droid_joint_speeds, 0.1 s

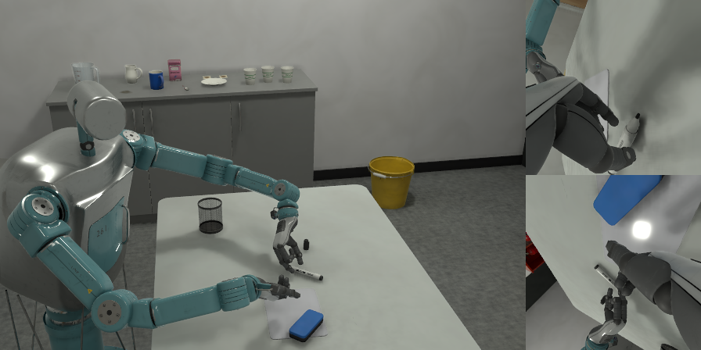R joints 64 15 -27 65 -89 66 -64, 694 -35 876, 24 93 29, 8 28 -96, 0, tips 64 95 80, 23 81 105, 5 84 111. L joints 79 33 -62 66 -79 59 79, 683 153 766, 52 -15 -84, 29 96 0, 21, tips 15 -22 124, 15 -72 125, 6 -44 74. Torso joints 155. Camera 1001 -1319 1724, -25 88 -40, 96 27 -1

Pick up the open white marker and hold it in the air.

[0.00, 0.00, 0.00, 0.00, 0.00, 0.00, 0.00, 1.00, 0.000, 0.000, 0.000, 0.000, 0.000, 0.000, 0.000, 0.000, 0.000, -0.04, -0.03, 0.00, -0.06, 0.00, -0.03, -0.06, 0.77, 0.000, 0.000, 0.000, 0.000, 0.000, 0.000, 0.000, 0.000, 0.000, 0.000]
